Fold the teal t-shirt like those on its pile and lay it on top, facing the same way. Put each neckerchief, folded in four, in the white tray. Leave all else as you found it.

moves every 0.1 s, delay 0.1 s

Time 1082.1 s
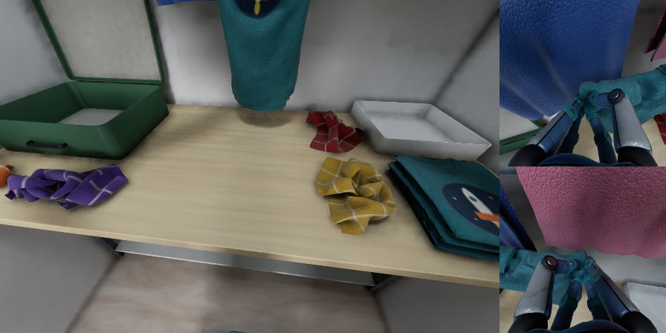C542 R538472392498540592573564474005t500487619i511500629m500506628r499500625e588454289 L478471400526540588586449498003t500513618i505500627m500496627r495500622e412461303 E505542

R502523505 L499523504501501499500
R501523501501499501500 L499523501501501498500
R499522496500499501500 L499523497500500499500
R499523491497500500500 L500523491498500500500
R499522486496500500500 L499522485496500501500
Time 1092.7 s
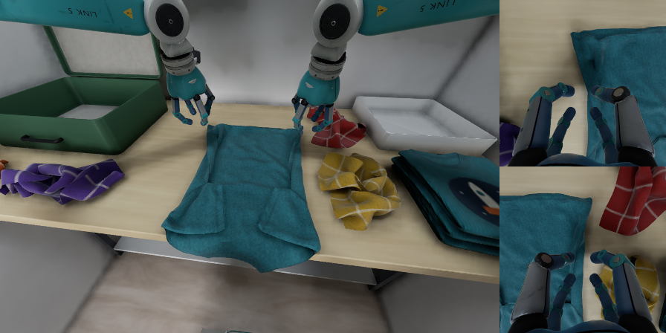C542 R537553351503597526562518423036t500475623i524500623m500524623r475500623e586482288 L468553360503597526579482559036t500525624i525500623m500475623r475500623e412486300 E505542

R500523499e499522500 L500523499e500521500
R500519499500500500500e500519501 L500518499e499519501
R500516499e501519501 L500516499e498518501
R500511500e502516501 L499512499e497516502
hold
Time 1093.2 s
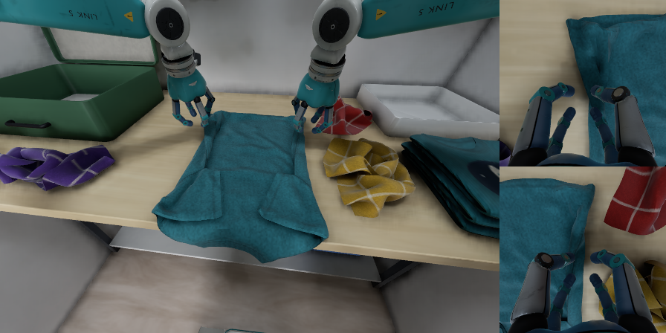C542 R537554351503597526562518423036t500475623i524500623m500524623r475500623e586483288 L468554360503597526579482559036t500525624i525500623m500475623r475500623e412487300 E505542

hold
hold
hold
hold
R495500497t500504500i495500500m500496500r504500500 L505499497501500499500t500495500i496500500m500504500r505500500
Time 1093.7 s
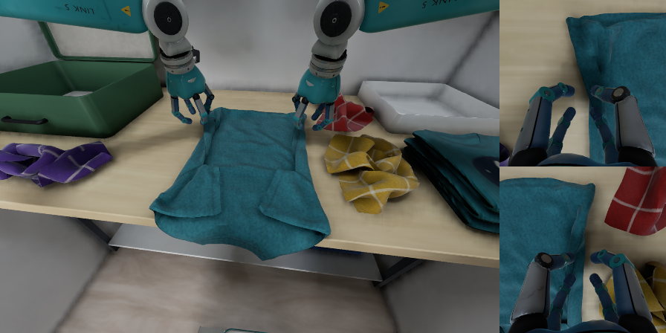C542 R537553351503597526562518423036t500475623i524500623m500524623r475500623e586483289 L468553360503597526579482559036t500525624i525500623m500475623r475500623e411487301 E505542

R490499495501500501500t500505500i494500500m500495500r505500500 L511499494t500494500r506500500
R485499494502500501500t500505500i494500500m500495500r505500500 L515499491502501499500t500494499i495500500m500505500
R482499493503500501500t500505500i496500500m500495500r505500500 L519499489502500499500t500495499i495500500m500505500r505500499
R480500493504500501500t500504499i494500498m500495498r506500498 L520500488503500498500t500497500i495500500m500504500
R480501493504500501500t500510495i484500492m500485493r515500493 L520500488503500498500t500495498i493500497m500507497r508500497
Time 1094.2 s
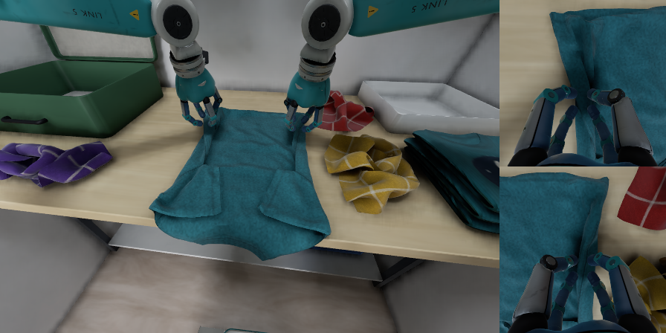C542 R530553349502596529561522424023t500482623i518500624m500519623r481500623e584483289 L475553356505596528578478558023t500518623i519500623m500481623r481500623e413488301 E505542

R482501493503500501500t500503499i495500498m500496498r504500498 L518501489503500498500t500499500i498500500m500502500r501500500
R485502493503499501500t500505498i492500497m500492497r508500497 L516502491503501498500
R489503494504500501500t500495503i508500504m500507504r493500504 L512503492503501498500t500502501
R492503495504500501500t500496502r494500503 L509503493503500498500
R495505496t500496502m500506503 L505504494503500499500
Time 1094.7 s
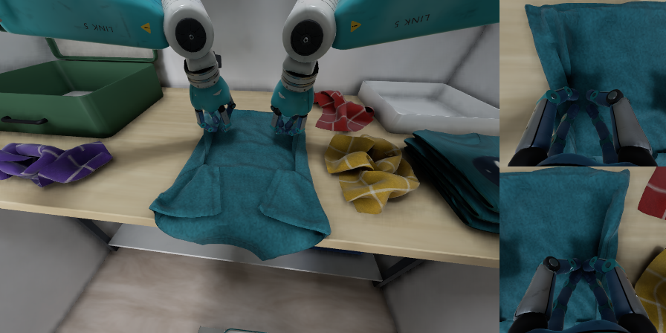C542 R522555346500593536561528426013t500486622i511500621m500512621r488500621e581485289 L484555351509594534578472556019t500516623i517500623m500483623r484500623e415490300 E505542

R498507497501500500500r497500501 L502507496
R499510498501500500500 L500511497
R500513498 L500513498
R501512498 L500512499501500499500
R500508499 L499509499
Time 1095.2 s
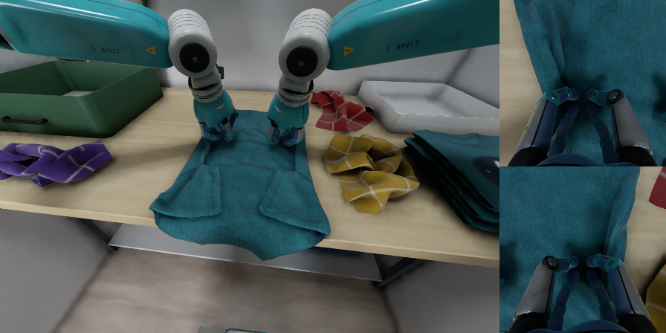C542 R521561345500593537561530427019t500483623i516500623m500516623r484500623e580489288 L485560350510593536578470555020t500517623i517500623m500483623r483500623e416493299 E505542

L499504499500500500500
R500500499
Lm500498501
hold
Rm500502501 Lm500497501
hold
R500500500 L500501500m500497502r499500501
R500501501 L500502501m500497502
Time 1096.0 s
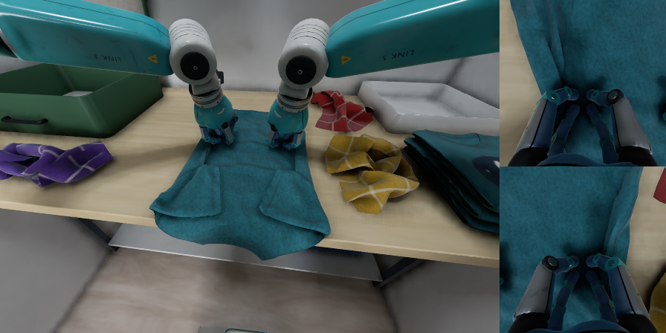C542 R521562345500593537561530427019t500483623i516500623m500516623r483500623e579490288 L485562350510593536578470555018t500517623i517500623m500485622r484500623e416495299 E505542

R500502503 L500502502m500496502
R501502505r499500501 L501502505
R501501507m500503502r499500501 L501502507m500495502
R501501508m500504502 L500502508
R501501509 L500502509
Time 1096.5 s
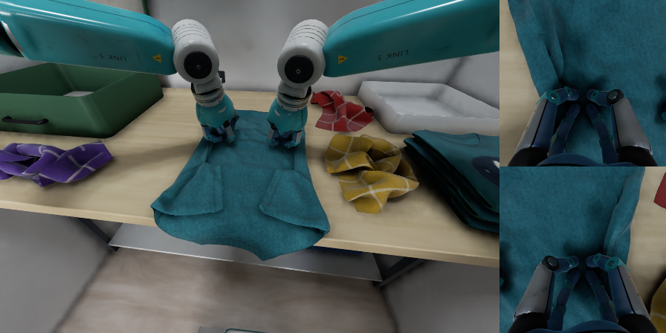C542 R521563347500593537561530427018t500483623i516500623m500515622r484500623e578490288 L485562352510593536578470555018t500517623i517500623m500485622r484500623e417495300 E505542

R502501510 L500502510m500494503r498500502
R502501510m500505502r498500501 L500502510
R502501510 L501502510m500494503
R502501512 L501503511m500494503
R502501513m500505502 L501503512m500494503r497500501
